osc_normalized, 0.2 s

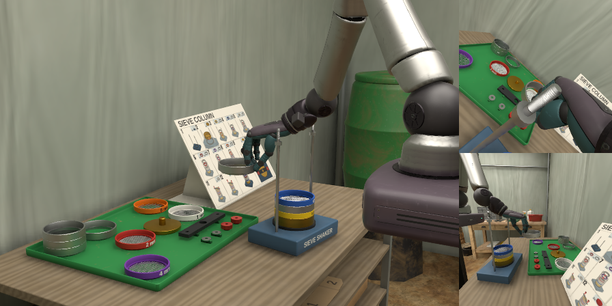R 524 -176 196, 26 6 -96, 94 21 27, 0, tips 15 38 124, 21 55 126, 4 52 124, -13 53 122, -28 51 110. Base. Camera -113 1058 551, 48 -84 -23, -87 -50 0

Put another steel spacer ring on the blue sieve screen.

[-0.276, -0.086, -0.070, 0.001, -0.001, 0.018, 1.00, 0.000, 0.000, 0.000, 0.000, 0.000, 0.000, 0.000, 0.000, 0.000, 0.000, 0.000, 0.000, 0.000, 0.000, 0.000, 0.000, 0.000, 0.000]
